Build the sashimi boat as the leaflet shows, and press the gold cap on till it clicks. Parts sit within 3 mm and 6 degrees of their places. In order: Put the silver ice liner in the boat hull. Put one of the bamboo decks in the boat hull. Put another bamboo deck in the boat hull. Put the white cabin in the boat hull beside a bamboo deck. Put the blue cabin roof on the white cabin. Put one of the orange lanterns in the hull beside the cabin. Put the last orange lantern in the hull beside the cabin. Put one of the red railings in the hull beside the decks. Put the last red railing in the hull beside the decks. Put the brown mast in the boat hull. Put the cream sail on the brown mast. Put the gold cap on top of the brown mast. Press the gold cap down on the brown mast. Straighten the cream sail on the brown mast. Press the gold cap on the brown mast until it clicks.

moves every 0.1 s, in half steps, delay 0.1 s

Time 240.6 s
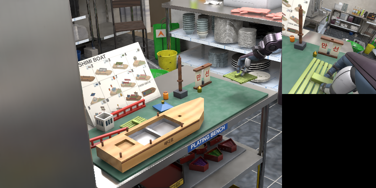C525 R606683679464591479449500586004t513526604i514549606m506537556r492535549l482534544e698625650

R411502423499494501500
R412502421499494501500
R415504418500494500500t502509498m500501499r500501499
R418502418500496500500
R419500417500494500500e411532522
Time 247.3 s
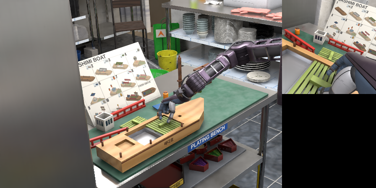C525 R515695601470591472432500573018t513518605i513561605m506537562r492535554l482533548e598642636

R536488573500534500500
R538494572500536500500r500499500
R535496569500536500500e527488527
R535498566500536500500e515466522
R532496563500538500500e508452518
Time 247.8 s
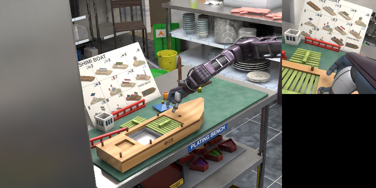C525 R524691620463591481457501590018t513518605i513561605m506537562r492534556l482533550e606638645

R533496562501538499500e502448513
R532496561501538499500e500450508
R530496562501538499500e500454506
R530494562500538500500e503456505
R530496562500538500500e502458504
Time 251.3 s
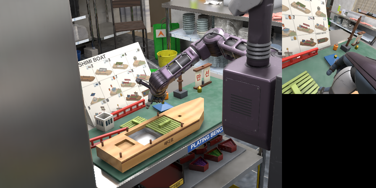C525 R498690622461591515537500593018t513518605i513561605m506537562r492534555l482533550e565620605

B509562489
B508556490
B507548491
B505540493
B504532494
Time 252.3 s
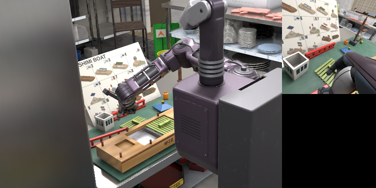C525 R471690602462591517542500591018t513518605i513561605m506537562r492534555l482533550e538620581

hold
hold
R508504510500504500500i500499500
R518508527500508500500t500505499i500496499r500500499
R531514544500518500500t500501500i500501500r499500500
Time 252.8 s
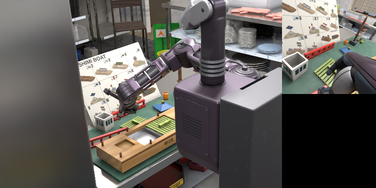C525 R473690604462591517543501590018t513518605i513560605m506537562r492534555l482533550e539620582

R535516552502524501500i499500500
R537520556502530501500i500501501
R537522553503530499500e500516500
R534524549501528498500r501500500
R529526543500524500500
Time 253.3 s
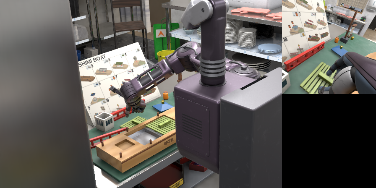C525 R480694616466591525559500581016t513520605i513560605m506537562r491533555l482533550e541624583

R522528532500516500500
R514526522502510501500
R507516507
R502506501
hold
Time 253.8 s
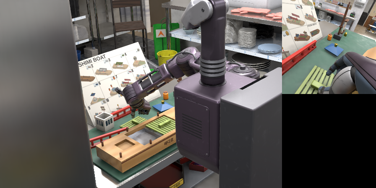C525 R485701624469590529569500573016t513520605i513560606m506537562r492534555l482533550e541629582

hold
hold
R499514497
R501530496500502500500
R501540496
R501534496
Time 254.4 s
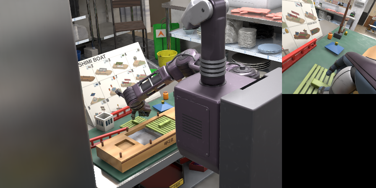C525 R486704624469591529569500572016t513520605i513560606m506537562r492534555l482533550e540631582

R501526498
R502520497
R501510498
hold
hold
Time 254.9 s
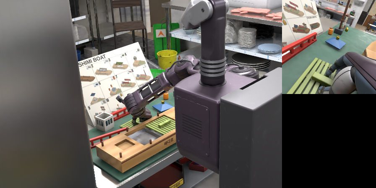C525 R486710624469591529569500572016t513520605i513560606m506537562r492534555l482533550e539636581

hold
Rt500505500i500494500
hold
Rt500505500i500494500
Rt499504500i500494500
Rt499504500i500494500
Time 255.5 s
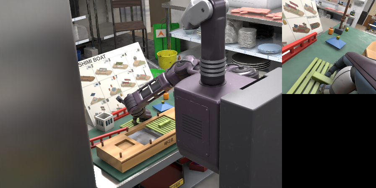C525 R486710624469591529569500572008t513525605i513553606m506537562r492534555l482533550e539636581

Rt500504500i501494500
Rt500505500
Rt501503499i501495498
Rt501507498i501491497m500500498r500500498l500500498
Rm500500497
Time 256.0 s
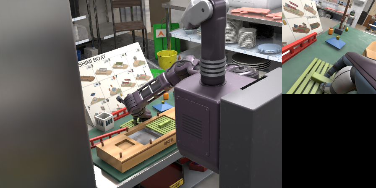C525 R486710624469591529569500572004t513527605i513550606m506537562r492534555l482533550e539636581

Rt500509497i501491497r500500497
Rm500500497l500500498
Rr500500498
hold
Rt501508498m500500497r500500498l500500498
R499494497
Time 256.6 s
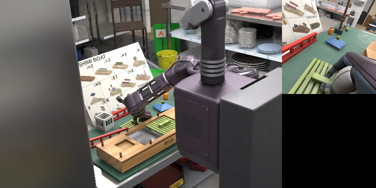C525 R486710624469591529569500572004t512527604i513549606m506537558r492533552l482533547e539636581

R499476497
R499452497t502509498r499501499l500501499e506464509
R499422494e511442512
R498406489500498500500
R493406481501486498500
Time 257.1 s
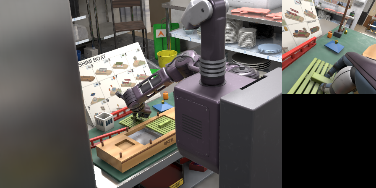C525 R486703623469590529569500572004t513527605i513549606m506537555r492534550l482534545e540630582

R490422472501472498500i501492498r500501499
R486444464500462500500
R484462458500460500500
R485476454500458500500e529476507
R486486452500458500500e527480506
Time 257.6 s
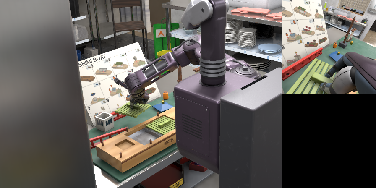C525 R483685616463590521549500587004t513527605i513549606m506537555r491535549l482534545e549617585

R492492451497458501500e527484506
R496496452498458499500e532488507
R504500455500460500500e538496508
R507504454500460500500e544508510
R511506454499460502500e547512509
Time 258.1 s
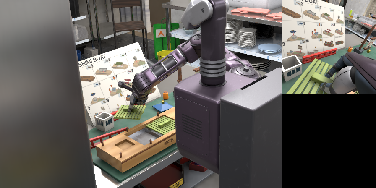C525 R481684605459591508519500598004t513527605i513549606m506537555r491535549l482534545e555615586

R513504458500458500500e548510508
R516502458500458500500
R518502459500458500500
R520498458499460502500
R522494459499460502500
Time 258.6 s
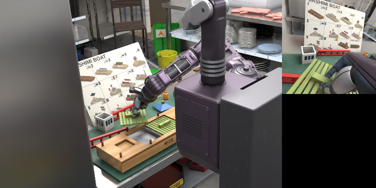C525 R485685594458591492482500598004t513527605i513549606m506537555r491535549l482534545e568617588

R525490459500458500500
R527490460500458500500e559500498
R529496459500460500500e555506496
R530508462500462500500e553508497
R524526471500464500500e534520496
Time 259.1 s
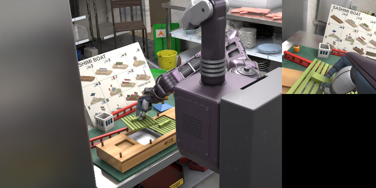C525 R491684585462590480453500588004t513527605i513549606m506537555r491535549l482534545e578617588

R515540481498470499500e523530498
R504544491498482499500
R501538496
R499522497
hold
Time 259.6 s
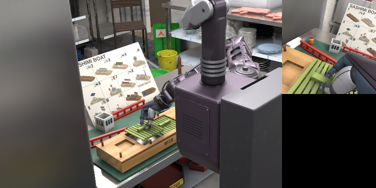C525 R494693581468590472435501576004t513527605i513549606m506537555r491535549l482534545e583623588

hold
hold
R500500500502496504500
R501502503506494506500
R501506503
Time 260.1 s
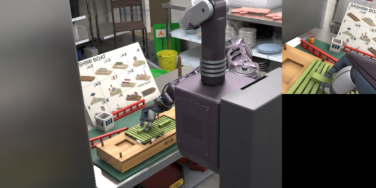C525 R494693581467590472434499575004t513527605i513549606m506537555r491535549l482534545e583624588

R500506500502498504500
R498508499
R499510497
R499510497
R499510497t500508498i502491497
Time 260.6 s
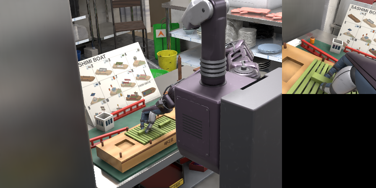C525 R494696581465590473433497574004t513527605i513549606m506537555r491535549l482534545e584627587

R498514499
R499516497
R501512498
R501506498
hold
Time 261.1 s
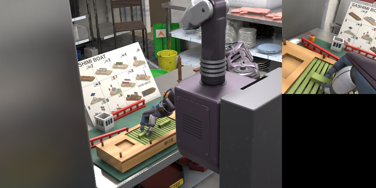C525 R494699582465590473433497574004t513527605i514549606m506537555r491535549l482534545e584629587

hold
Rt500504499i500496499
Rt500499500i500499500
Rt500498500i500502500
Rt500496500i500504500
Rt500490500i500512499m500500502r500500501l500500501
Rt500477499i499522499m500499503r500498503l500499503
Rt500463497i499530499m500498504
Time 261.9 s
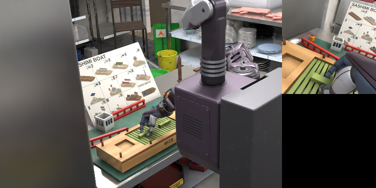C525 R494699582465590473433497574014t513521605i514557606m506537556r491535549l482534545e584629587

Rt500464495i499522500m500500505r500498503l500499503
Rt500472493r500500502l501499502
Rt500499500r500500502l501499502
Rt499510503m499500502l501500501
Rt499513503r500500502l500500501
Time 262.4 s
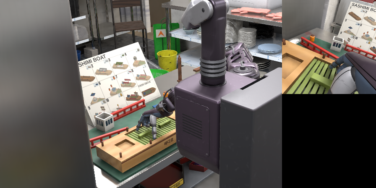C525 R494699582465590473433497575062t513485602i512583606m506537561r492533554l482532549e584629587

R499488497t500508502
R498468499500502500500
R488456507497510501500r500501501
R477458521495522504500
R465470532492532509500e476496503
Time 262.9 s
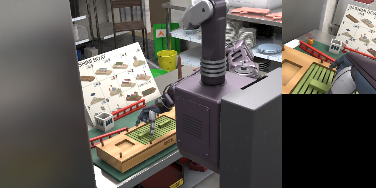C525 R493692583463589474438497579051t513496605i512583606m505536563r492534555l482532550e583626588

R458482537492536512500
R458490537494536513500
R462494535495538511500
R465494532495538511500
R466496530495538511500
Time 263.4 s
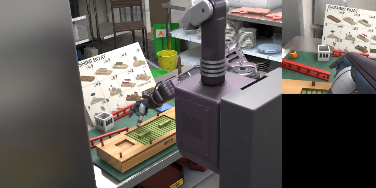C525 R484689592449584481463498593051t513496605i512583606m505536563r492534556l482532550e578628588

R467496531497538512500
R468496529498538513500e462516499
R468496527498536513500
R468496527498538513500
R470496528499538512500
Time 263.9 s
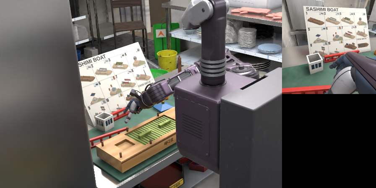C525 R475688600437578497493499600051t513496605i512583606m505536563r492534556l482532550e568633588

R468494529501538513500
R467494528501536513500
R465494527503536514500
R465496527504538512500e441516485
R464494529504538512500e437510482
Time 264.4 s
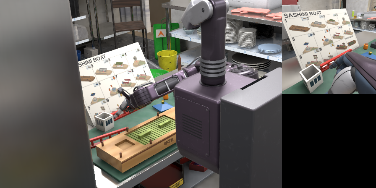C525 R467687608431570517524499597051t513496605i512583606m505536563r492534556l482532550e557638586

R460492528504538512500
R457492529507538512500
R457498529507536512500
R457508529507534512500
R466522523506530509500
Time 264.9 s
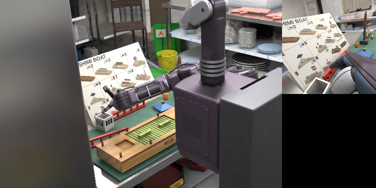C525 R457686617434562541553500585051t513496605i512583606m505536563r492534556l482532550e540642580

R478534512506522506500
R491530503502514504500
R497516498
hold
R499500497
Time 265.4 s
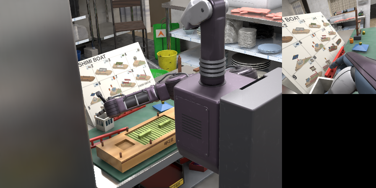C525 R453692620438559552564501577051t513496605i512583606m505536563r492534556l482532550e529648571

hold
hold
R499516497
R501532498
R501540498
R501534498e497532483
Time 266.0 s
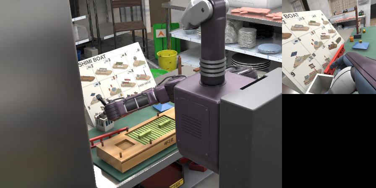C525 R453696620438559552564500577051t513496605i512583606m505536563r492534556l482532550e528650570

R499526497e499530483
R501522496e500526486
hold
hold
hold
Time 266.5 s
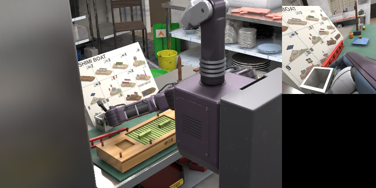C525 R453702620438559551564500577051t513496605i512583606m505536563r492534556l482532550e528655567

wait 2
Rt500504500i500497500
hold
Rt500504500
Rt500504500i500498500
Rt500504500i500497500
hold
Rt500503500
Rt500503500i500498500
hold
Rt499500500i500498500
Rt500497500i500498500
hold
Rt500498500i500498500
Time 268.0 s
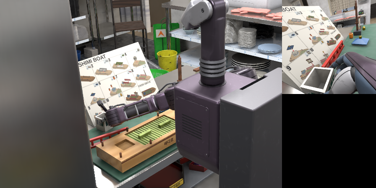C525 R453702620438559551564500577038t513505605i513574606m505536563r492534556l482532550e528655567

Rt500498500
Ri500498500
hold
Rt500499500i500498500
Rt500499500i500498500
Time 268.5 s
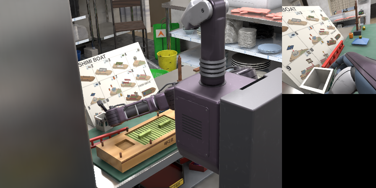C525 R453702620438559551564500577040t513502605i513572606m505536563r492534556l482532550e528655567

Rt500499500
Rt500499500i500498500
Rt500499500i500497500
Rt500499500
Rt500499500i500497500
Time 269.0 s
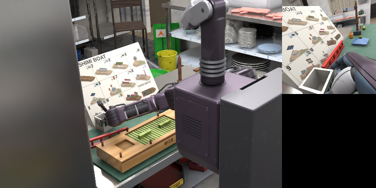C525 R453702620438559551564500577040t513500605i513570606m505536563r492534556l482532550e528655567

Rt500499500i500497500
Ri500495500
Rt500499500i500494500
Rt500501500i500498499
Rt500507501i500495499m500500499r500500499l500501499
Rt501512501i501492499m501500497r500500497l501500498
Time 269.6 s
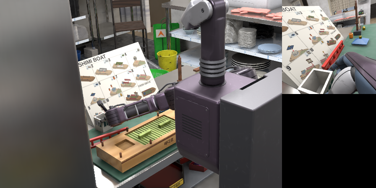C525 R453702620438559551564500577040t513498605i513565605m505536563r492534556l482533550e528655567

Rt500511501i501492499
Ri501491499m500500497l501500498
Rm500500497r500500498l501500498
Rr500500498
Rm500500497r500500498l500500498
hold
R501496498m500500497r500500498l500500498
R501476498
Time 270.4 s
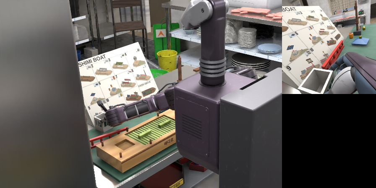C525 R453702620438559551564500577038t513501605i513565606m505536556r492534551l482533546e528655567

R501454496501498498500e518492517
R504432491503486499500m500501498r500501498l500501499
R509428482502472501500
R519434472502462501500
R525450459500458500500
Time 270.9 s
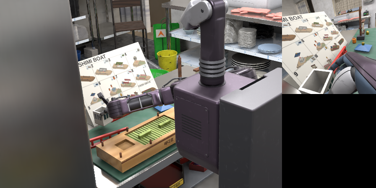C525 R454691619434559546557500582038t512501605i513565606m505537553r492534548l482534544e535652573

R526468450500458500500
R525480447499458502500t501508500r499501499l500501499e575484531
R525488447499458502500e574484525
R524490449499456502500e570486520
R523494451500456500500e564488516
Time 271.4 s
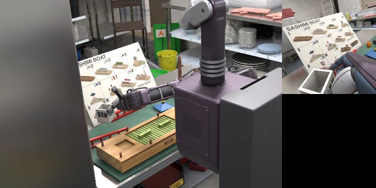C525 R460683607421558521526500597038t512501605i513565606m505537553r491535548l482535543e554648582

R523494451502456501500e563486513
R522494452502458501500e560484511
R522496452499458502500e555484508
R522498452499458502500
R522498452499458502500
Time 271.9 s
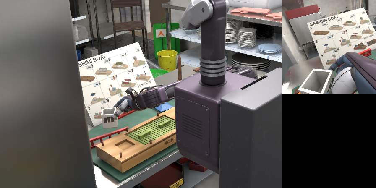C525 R466682594419557490488500599038t512501604i513565606m505537553r491535547l482535543e570644586

R520496451500458500500
R522494449500458500500
R523494448500458500500
R525494447499458502500
R527494446500458500500
